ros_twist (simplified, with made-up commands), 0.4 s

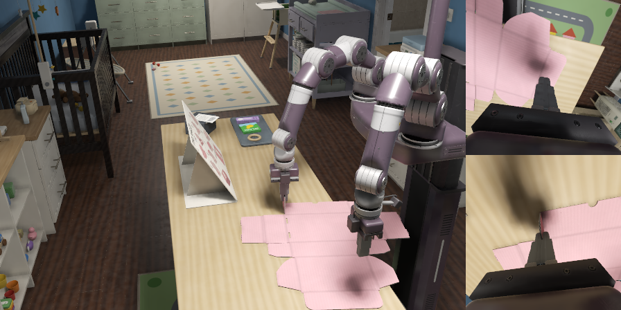R 446 29 62, -1 0 -100, -98 17 1, 2. L 350 454 141, 0 0 -100, 0 100 0, 0. Base. Camera 838 1364 961, -14 -87 -47, -98 18 -4

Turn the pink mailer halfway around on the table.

right_twist: {linear: {x: 0.076, y: -0.074, z: 0.000}, angular: {x: 0.02, y: -0.01, z: 0.71}}
right_gripper: {position: 0.000}
left_twist: {linear: {x: 0.000, y: 0.000, z: 0.000}, angular: {x: 0.00, y: 0.00, z: 0.00}}
left_gripper: {position: 0.000}
cmd_vel: {linear: {x: 0.000, y: 0.000}, angular: {z: 0.000}}
